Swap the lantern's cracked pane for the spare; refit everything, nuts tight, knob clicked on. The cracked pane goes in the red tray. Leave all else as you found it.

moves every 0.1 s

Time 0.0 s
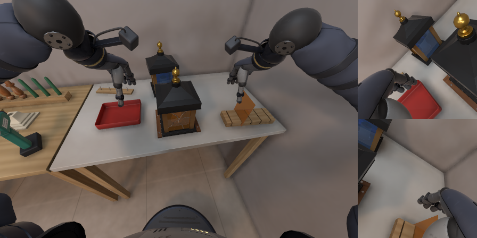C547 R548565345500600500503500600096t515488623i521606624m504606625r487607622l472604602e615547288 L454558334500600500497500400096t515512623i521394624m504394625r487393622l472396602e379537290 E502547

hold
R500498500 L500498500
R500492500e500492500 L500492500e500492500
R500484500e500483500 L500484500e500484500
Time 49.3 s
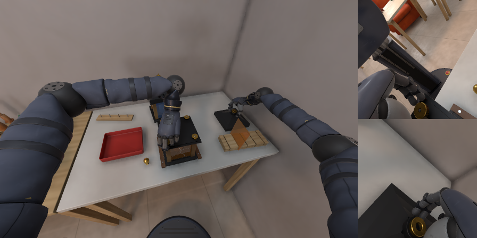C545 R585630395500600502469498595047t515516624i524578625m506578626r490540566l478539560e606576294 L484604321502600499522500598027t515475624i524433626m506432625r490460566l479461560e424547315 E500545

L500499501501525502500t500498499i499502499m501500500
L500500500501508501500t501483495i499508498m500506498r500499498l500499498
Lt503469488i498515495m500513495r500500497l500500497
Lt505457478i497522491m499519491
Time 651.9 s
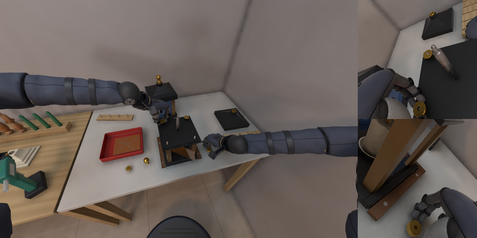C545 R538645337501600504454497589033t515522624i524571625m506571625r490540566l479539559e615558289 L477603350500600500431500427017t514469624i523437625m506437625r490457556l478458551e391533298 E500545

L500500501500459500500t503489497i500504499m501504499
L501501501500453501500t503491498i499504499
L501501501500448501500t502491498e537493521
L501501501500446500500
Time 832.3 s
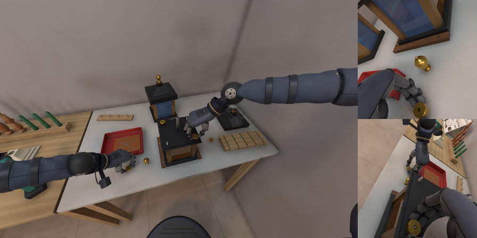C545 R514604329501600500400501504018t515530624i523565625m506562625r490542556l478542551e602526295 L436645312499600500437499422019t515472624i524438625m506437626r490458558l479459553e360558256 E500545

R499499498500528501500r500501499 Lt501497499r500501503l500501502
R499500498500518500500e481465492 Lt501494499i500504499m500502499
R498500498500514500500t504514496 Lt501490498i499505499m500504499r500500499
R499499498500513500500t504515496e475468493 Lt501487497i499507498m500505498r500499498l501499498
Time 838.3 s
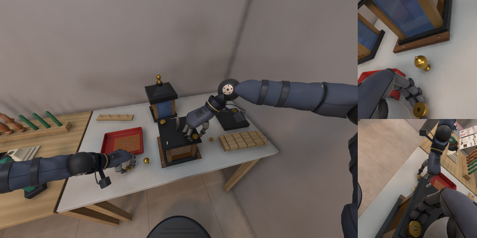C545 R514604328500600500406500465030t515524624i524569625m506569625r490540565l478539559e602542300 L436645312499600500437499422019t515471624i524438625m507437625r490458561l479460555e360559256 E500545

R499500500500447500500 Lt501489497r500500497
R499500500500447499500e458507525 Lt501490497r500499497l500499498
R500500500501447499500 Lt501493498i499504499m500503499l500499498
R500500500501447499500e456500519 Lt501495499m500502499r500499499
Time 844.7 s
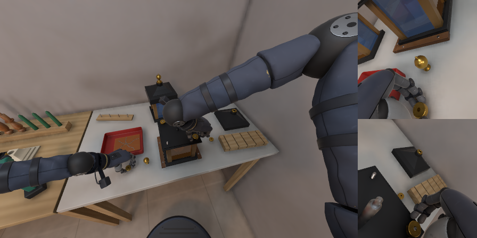C545 R514604328501600500575500566031t515524624i524569625m506570626r490540565l478540558e564517307 L436645312499600500437499422019t515471624i524438625m506437625r490459560l478460555e361559256 E500545

R500500500500445501500 Lr500499497
R500500499501445500500e547499485 Lm500505499r500499497l500499498
R500500499501445500500
R501500500500446500500e552506478 Ll500499498
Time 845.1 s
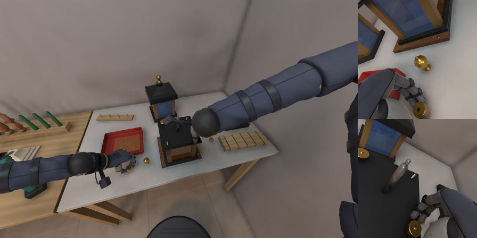C545 R514604328501600500504500600031t515524624i524569625m506570626r490540566l478539559e584518302 L436645312499600500437499423018t515471624i524438625m506437625r490458557l478458552e361559256 E500545

R501500500499448501500l501500500e547504475 Lt502490498m500504499r500499499
R501500500499450501500 Lt501492498i499504499m500503499
R500500501500458501500 Lt501493498
R500500501500468501500e510494489 Lt501494499i499503499m500502499r500501501l501501501
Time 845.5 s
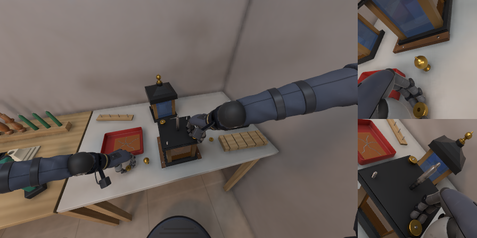C545 R514604328501600500438501578031t515524624i524569625m506569626r490540566l479539559e599519293 L436645312499600500437499423019t515471624i524438625m506437625r490457556l478458551e360559256 E500545

R500500501500474501500 Lt501495499m500501499r500501502l501501502
R500500501500476500500 Lr500501503l501501503
R500499502500476500500e505506499 Lr500501503
R500499502500475500500e517529503 Lt501493498i499504499m500503499
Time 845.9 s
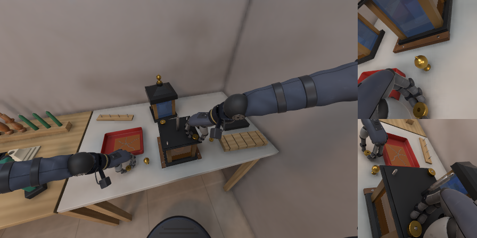C545 R514604328501600500416501554030t515524624i524569625m506569625r490540566l479539559e600517291 L436645312499600500437499423019t515472624i524438625m506436625r490458558l479459553e361559256 E500545

R501500501500474501500e521545506 Lt501492498i499505499m500504499r500500499l500500499
R502501500500473500500e518548507 Lt501490498
R501501500500471500500e510547509 Lt501489497i499507498m500505498r500499498l500499498
R499500500500463500500e502551513 Lt501490497i499506498r500499498
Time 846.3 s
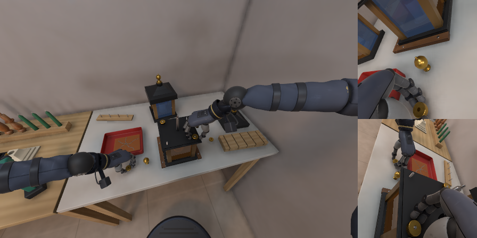C545 R514604328501600500402501519031t515524624i524569625m506569626r490540566l479539559e607536294 L436645312499600500437499423019t515471624i524438625m506437625r490458558l478459553e360559256 E500545

R500500500500455500500 Lt501493498i499505498m500503499
R500500500500449500500 Lt500494499i499504499
R499500500500446500500 Lt501492498
R499500500500444500500e459507527 Lt501490498i499505499m500504499
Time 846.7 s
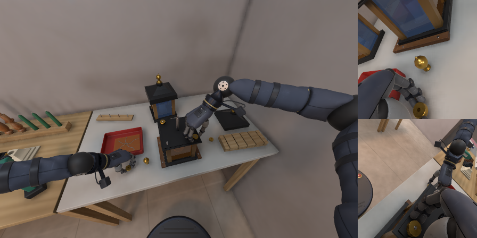C545 R514604328500600500417500445031t515524624i524569625m506570626r490540566l479539559e599550303 L436645312499600500437499422019t515472624i524438625m506437625r490457557l478458552e360559256 E500545

R499500500500444499500 Lt501491498
R499500500500444499500e452497523 Lt501492498m500503499
R500501500501445499500t500502500i500498500m500497500e455493518 Lt500494499i499504499m500502499
R500500501501445499500t500505500i500495500m500494500e457490514 Lt500495499r500500501l501501501
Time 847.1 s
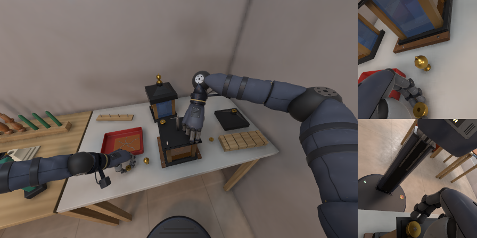C545 R514604328499600500483500401030t515524624i524569625m506569626r490540566l479539559e581550312 L436645312499600500437499423019t515471624i523438626m506437625r490457557l478458552e361559256 E500545

R500500500501446498500e459481510 Lt500496499i500503499m500501499r500501502l501501502
R500499501501463498500t500504500i500496500e471478505 Lr500501503
R500499501501484499500t501508498i499497499m500496498
Rt502521493i498491497m499491495r500500497l500500498 Lt501494499m500502500l500501501
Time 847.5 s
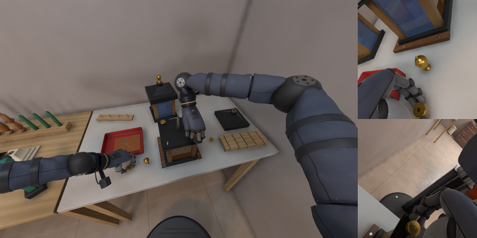C545 R514604328500600499535500406021t516528624i524564625m506564625r490540566l479539559e570544315 L436645312499600500437499423020t515472624i524438625m506436625r490458559l479459554e361559256 E500545

Rt503530488i498486495m499486493 Lt501491498i499505499m500504499r499500500
R501500500501502499500t503531487i498485495m499486494r500500497l501500497 Lr499499498l500499499
R501499500501518499500i498485494r500500497 Ll500499498
R501499499501539499500i498484494m500486494r500500497l501501498e524499494 Lt501493499i499504499m500502500r500499498
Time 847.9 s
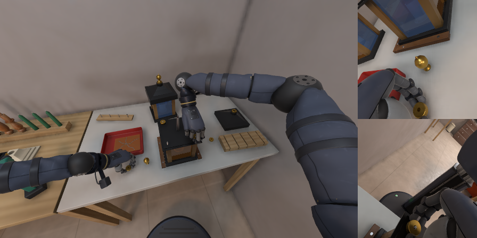C545 R514604328500600500526500404017t516531624i523564625m505561624r490540562l479539556e571544315 L436645312500600500437499423019t515471624i524438626m506437625r490458558l478459553e361559256 E500545

R501500499500552500500t502527489i498485495m500488495r500500497l500500498 Lt501495499i499503499m500501500
R501499500500555501500t502524491i498489496m500490496r500500497l500500498e543498485 Lr500501501l501500501
R501499500500556501500t502520493i498491497m500492497l500500498 Lt501496499r500501502l501501502
R500500499500556500500t502515496i499493498m501494498r500501497l500501498e545494478 Li500502499r500501503
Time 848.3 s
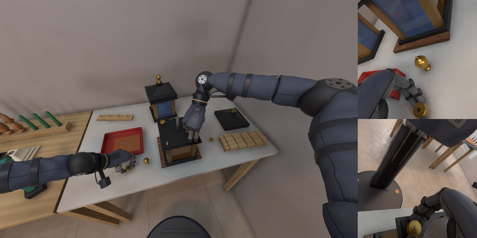C545 R514604328500600500451500413017t514530624i523563625m505562625r490540559l479540554e587544309 L436645312499600500437499422019t515472624i524438626m506437626r490458559l479459553e360559256 E500545

R500500499500556500500t502511497i499495499m501495499l500501498 Lt501497499l500501502
R500499500501555500500t502510497m500496499e539487473 Lr500500502l500500502
R501500500501553501500t503509498i499497499m500496499r499501499l500501499e533480472 Lt501496499r500500502
R500500500501550501500i499496499 Lt501494499i499503500m500502499r500500501
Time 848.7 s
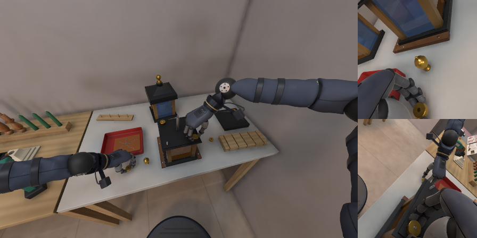C545 R514604328501600500403501475019t514530624i523564625m506563625r490541557l479541552e602538299 L436645312499600500437499423020t515472624i524438625m506437626r490459562l478460556e360559256 E500545

R500499499500543501500t502510498i499495499m500495498r499502499l500501499 Lt501491498i499504499m500504498r500500498l500500499
R500500499500534501500t502512497i499494499m500494498e501466486 Lt501491498i499505499l501499498
R500500500501528500500 Lm500503499r500500497
R499500500501525499500t503511497m500495498e478451492 Lt500493499i499504499r500499498l500499498
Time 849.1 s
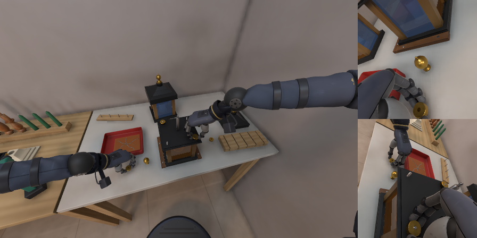C545 R514604328500600500404500528019t514529624i524563625m506562625r490543556l478542551e604524292 L436645312499600499437499423019t515472624i524438626m506437625r490459560l479459554e360559256 E500545

R499500500500524500500t502509498i499496499m500496499
R500500499500522500500t502508498i500497499m500497499e471458493 Lt500494499i499503499m500502499
R500500499500520500500t502507498i500498499m500498499e485481496 Lt500495499r500500501l501501501
R500500499499520500500t502506498l500500501e503505502
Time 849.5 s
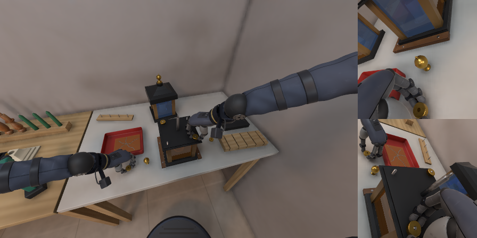C545 R514604328500600500416500554019t514529624i524563625m507563625r490543556l478542551e594509290 L436645312499600500437499423019t515472625i524438626m506437625r490458558l478459553e361559256 E500545

R500500499500520500500r500500501e513520506 Lt501496499i500502499m500501500r500501502
R500500500500519500500t503509498i499496499m499495498e513524508 Ll500500501
R500500500500524500500t504515496i499493498m499492497e510528510 Lt501497499r500501502l500500502
R500500500500536500500t504523492i498489496m499488495e501530517 Lt500496499
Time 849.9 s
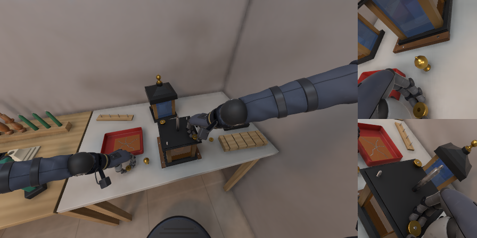C545 R514604328500600500434500575019t515529624i524563625m506563625r490543557l478542552e599518293 L436645312499600500437499422020t515472625i524438625m506436625r490459560l479460555e360559256 E500545

R500500500500547500500 Lt500495499m500502499
R500500500500552500500t503522493i498489496m500489496r500500499 Lt500493498i499504499m500503498r500500499l500500499
R499500500500555499500t503521493m500490496l501500499e450495526 Lt501492498r500499498l500500498
R500500501500556499500t502519494i498490497m500491497 Lm500503499
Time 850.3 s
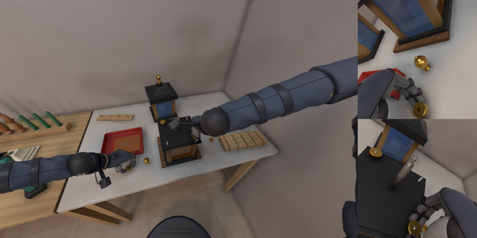C545 R514604328499600500496500600017t516530624i524563625m506562625r490543557l478542552e586522303 L436645312499600500437499422019t515471624i524438625m506437625r490459561l478460555e360559256 E500545

R500500501500556499500t502517495i498492498m500492498r500501499e448498519 Lt501490498i499506499m500505499r500499497l501499498
R500500500500555499500t502515496i499493498m500493498 Lt501489497i499507498l501499498
R500500500500555499500t502513496i499494498m500495498e459505512 Lr500499497l500499498
R500500500499556500500t503510497i499496499m500496498e464503508 Lt501491498i499505499m500504499l500499498
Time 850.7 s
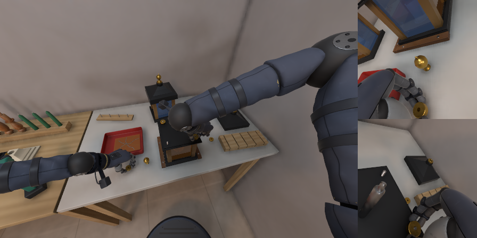C545 R514604328500600501577499564018t514529624i524562625m506562625r490543556l478542551e567522310 L436645312499600500437499423018t515471624i524439625m506437625r490458558l479459552e361559256 E500545

R500500500499554500500t503508498i499498499m500497498 Lt501493498i499504499m500503499
R500500499499547500500t503507499m500497499r500500501e478501503 Lt501494499i499503499m500502499r499500500l500500501
R500501499499539500500t504508498i499497499m500496499l500500501e464469487 Lt500496499r500501502l500501502
R500500500499534500500t504513497i499494499m500493498e451450474 Lr500501503
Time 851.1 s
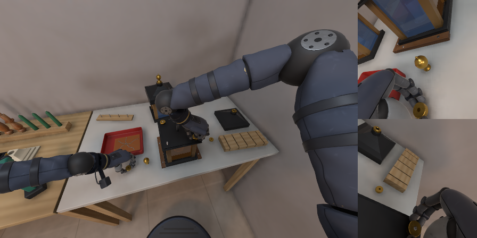C545 R514604328500600500600500501019t513529624i524563625m506563625r490543556l478542551e554518309 L436645312499600499437499423019t515472624i524438625m506437625r490458557l478459552e360559255 E500545

R500499500500522500500t506515496i499493498e464466479 Li500502499l501501502
R500499502501509500500t506516496i499492498r500500499 Lr500500502
Rt506511497i499493498l500500499 Lt501493498i500503499
Rt506508498i499494498m500496498 Lt501491498i499504499m500503499r500500499
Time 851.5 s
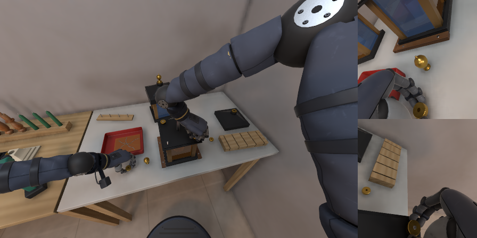C545 R514604328501600501598500481018t512530624i524563625m506562625r490543556l478542551e545510304 L436645312499600500437499423019t515472624i524438625m506437625r490458560l479460554e361559256 E500545

Rt506506499i499496499m500497499 Lt501489498i499505499m500504499r500499498l500499498
Rt502503500i500499500m500499500l500500501 Lt501489497i499506498m500505498r500499497
Rt500501500i500501500m500501500
Rt500499500i500502500m500502500 Lt501493498i499505499m500504499r499499498l500500498
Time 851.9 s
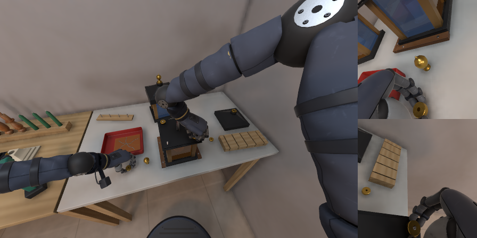C545 R514604328501600501598499481019t512529624i524564625m506562626r490543556l478542551e545510304 L436645312499600500437499423018t515471624i524438625m506437625r490458558l478459552e361559256 E500545

Rt500498500i500504500m500503500 Li499504499l500500499
Rt501496500i500505500m500504500
Rt502496500m500506500r500500503l500500501 Lt501493499m500503499
Rt503498500r500499504l501498505 Lt501494499r500501501l501500501
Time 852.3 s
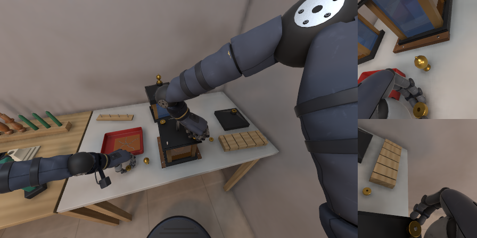C545 R514604328501600501598500481028t512525624i524569625m506567626r490543556l477542552e545510304 L436645312499600500437499423019t515471624i524438625m506437626r489457556l478459551e361559256 E500545

Rm500502500r500498507l501499503 Lt501495499i499503499m500502499r500501502
Rr500499504l501498505 Ll501501502
R500500499499498500500r500500503 Lr500501502
R501500499499480500500r500500502e515506505 Ll500501502
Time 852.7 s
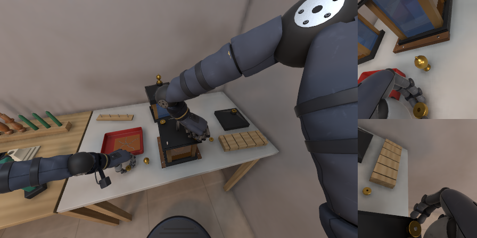C545 R514604328500600500598500482030t515524624i524570625m506570626r490541563l478539557e545510304 L436645312499600500437499423019t515472624i524438625m506437625r490458559l479459553e361559256 E500545

R501500499500458500500r500500502l500500502e530511509 Lt500495499r500500501
R501500500500447500500e538514509
R500500500500445500500r500499501l501500501e542517508 Lt500494498
R499500500500445500500r500499501e544516504
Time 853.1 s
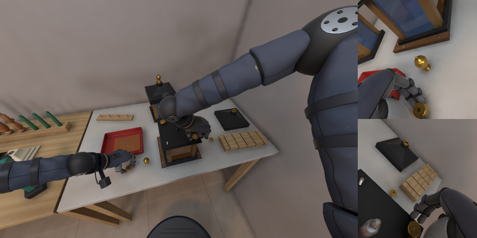C545 R514604328501600500587500550030t515524624i524570625m506570626r490541565l478539559e560516307 L436645312499600500437499423019t515472624i524438625m506437625r490458560l478460554e360559256 E500545

R499500500501448501500
R500500500501465501500r500500501 Lt501491498i499505499m500504499r500500499l501499499
Rr500500501 Lt501487497i499506498m500506498r500499498l501499498
R500500500500498500500 Lt501486497i499507498r500499497
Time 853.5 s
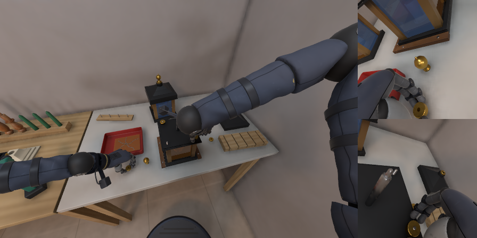C545 R514604328500600500551500586030t515524624i524570625m506570626r490541566l479539559e571517306 L436645312499600500437499423019t515471624i524438625m506437625r490458559l478459554e360559256 E500545

Rt500503500i499497500m500496500 Lt501488497l500499498
Rt500505500i499495500m500494500 Lt501490498i499506499m500505498r500499498
Rt500505500i500495500m500494500 Lt501492499i499505499m500503499
Rt500501500i500499500m500499500 Lt501494499i499504499
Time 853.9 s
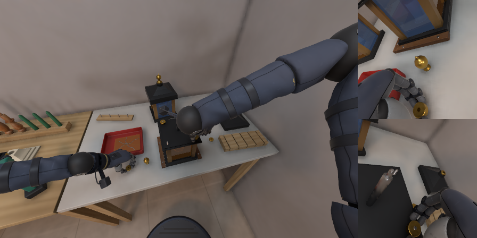C545 R514604328500600500551500586022t515528625i523565625m506565626r490540566l479539559e572517306 L436645312499600500437499423019t515471624i524438626m506437625r490457556l478458551e361559256 E500545

Rt501511497i499496499m500495498r500500499l500500499 Lt501495499i499503499m500502499r500501501l500501501
Rt502523492i498490497m499490495r500500497l500500497 Li499502499r500501502l501501502
R500500500500503500500t502519494i499492497m499491496 Lt500495499r500501503
R500499501500521500500t503521493i499490497m499490496r500500497e483500504 Lt500496499m500501500r500501503l501501502
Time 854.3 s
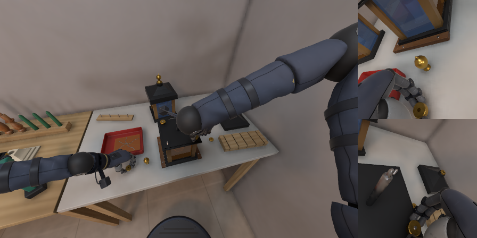C545 R514604328500600500553500585018t514530624i523564625m506563625r490540564l479539557e571517306 L436645312499600500437499423019t515472625i523438625m506437625r490458558l479459553e361559256 E500545

R500499501500541500500t503524491i499488496m500489495r500500497l501501498 Lt500497499l500501502
R500499501500553500500t505528489i498487496m500489495l501501498 Li500502500r500501502l500501502
R500499501500555499500t507530487m500488494r500500497l501501498e474510508 Lt500497499r500501502l500500502
R501499500500547499500t509533486i497486495m499484493r500500497l500500498 Lt500496499m500502499
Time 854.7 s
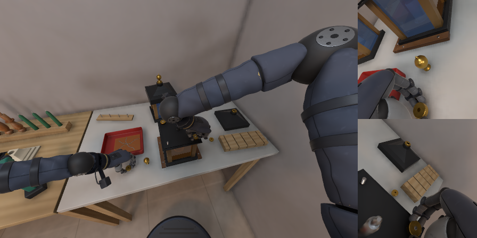C545 R514604328500600500595500533016t510531623i524562625m506563625r490540561l479540555e560521310 L436645312499600500437499423020t515472624i524438626m506437626r490459561l478460555e361559256 E500545

R501500499499537500500t510527490i498489496m500486494l500500498e478490497 Lr500500501
R501500498499533500500t511526490r500501497l500500498e462463482 Lm500501499
R501499499500526500500t506515496i499494498m500492497r500500499l500500499e459461477
R500499500501514500500t501502500i499500500m499500500r500500501l500500501
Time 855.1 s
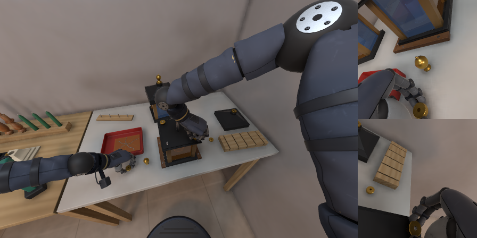C545 R514604328501600500599499488016t510531623i524562624m507563625r490541558l479540552e546511304 L436645312499600500437499422020t515472624i524438626m506437625r490459562l478460556e360559256 E500545

Rt500499500i499502500m499501500 Lt501495499i500503499m500502499r500500499
Rt501497500i499502500m499502500 Lt501493499i499504499m500503499l501500499
Rt501497500i500503500m499503500 Lt501494499r500499498
Rt503494500i500505500m500505500r500500502l500500501 Lt501493499l500500498
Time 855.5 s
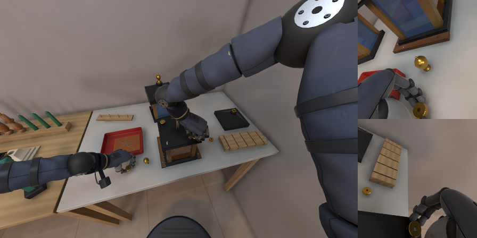C545 R514604328500600500598500481023t509528624i524565625m505566625r491540559l479540554e545510304 L436645312499600500437499422019t515472624i524438626m506437625r490459561l479460556e360559256 E500545

Rt504495500r500500503l500499503 Lt501495499i500503499m500502500r500499498
Rt504497500r500500504l500499504 Lr500500499
Ri500502500m501501500r499500503l500499504
Rt502500501i500501501l501499502 Lt501496499i499502499m500501499r500500501l501500501
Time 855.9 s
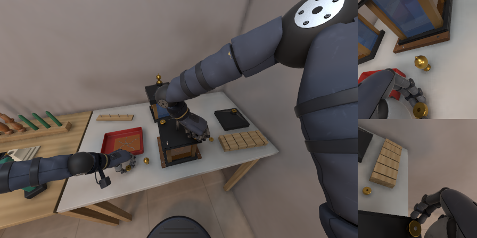C545 R514604328500600500598500481031t513523624i524569625m506570625r490540563l478539558e545510304 L436645312499600500437499423019t515472625i524438626m506437625r490458560l478460554e361559256 E500545

Rr500500502l500500502 Lt501497499
Rr500500502 Lm500501500r500501502l500500502
Rt501500500l500500501 Lt500496499m500502500
Rr500500501 Lt500491498i499504499m500504499l501500500
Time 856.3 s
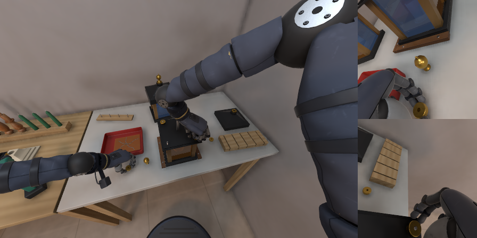C545 R514604328500600500598500481032t514523625i524570626m506570625r490540565l478539559e545510304 L436645312499600500437499422020t515472624i524438625m506436625r490459562l478460556e361559256 E500545

Lt501489497i499505498m500505498r500499498l500499498
Lt501490498i499505499r500500497l501499498
Lt501491498m500504499r500500497l500500498
R501500499 Lr499499497l500499498
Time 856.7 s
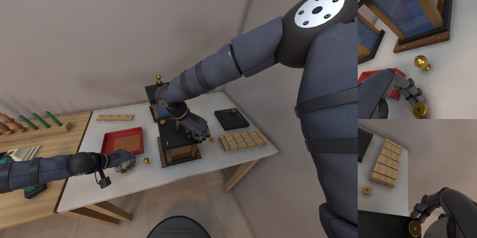C545 R514604328500600500598500481032t515523624i524570626m506570625r490540566l478539560e545510304 L436645312499600500437499423019t515471624i523438625m506437625r491459559l479459554e361559256 E500545

Lt501492498i500504499m500503499
R501500500 Lt500494499m500502499
Lt500496499i500503499r500500501l500501500
Lr500500502l501501501
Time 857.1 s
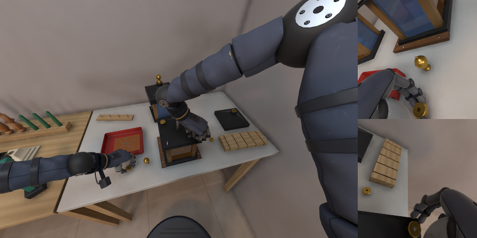C545 R514604328500600500598500481032t515523624i524570626m506570625r490540566l478539560e546510304 L436645312499600500437499423019t515472624i524438626m506437625r490458557l478458552e361559256 E500545

R500498500 L500499500i499502499m500501499l501501502
R500487500 L500491500t501496499r500500502
R500474500t500498500i500503500m500503500e510491495 L501481500t501495499m500502499
R504475502500493500500e512490494 L503472501t501492498i499504499m500504499
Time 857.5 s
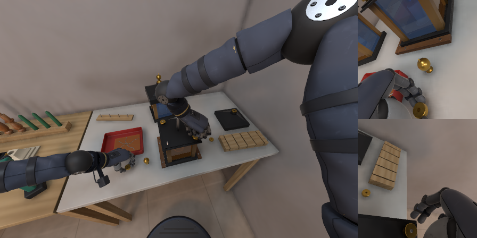C545 R514600328500600500598500481032t515523624i524570626m506570625r490540566l478539560e548508302 L436642312499600500437499423020t515472624i524438625m506436625r490458560l479459554e360558254 E500545

R508486505500484500500t500498500 L507467504t501489497i499506498m500505498r500500499l500500499
R513496510500474500500e522499500 L512461509t501488497r500499497l500499498
R516502514499466500500e537512508 L516455513
R518504516499462500500e547520509 L520452515r500499497l500499498
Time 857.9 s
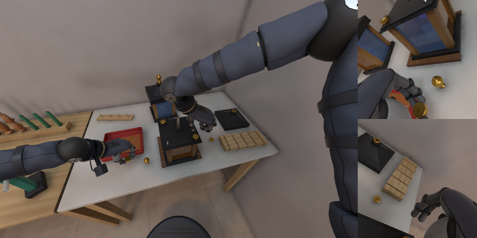C545 R519595332500600500599500517037t515521624i524573626m506573625r490540566l478539560e558508303 L441625316500600500437500422018t515471624i524438625m506437625r490458558l478459553e361555255 E500545

R519503516500462500500e546516503 L521452516500500500500
R518502515501462500500 L521454515500498500500
R517502514501462500500 L520457513500496500500
R516505514501463500500 L523463512500491500500
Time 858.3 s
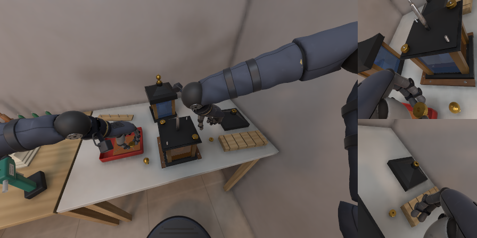C545 R526596339500600500574500567037t515521624i524573626m506573625r490540566l478539560e576512302 L449605322499600500439499421018t515471624i524438625m506437625r490457556l478458551e364548265 E500545

R517508514500464500500e542506486 L526470511500486500500
R518513514500465500500 L531480510500479500500
R517517514500466501500e546525487 L533488508500473500500e535477548
R515524513500467501500e547539489 L532494505501468500500e544477551
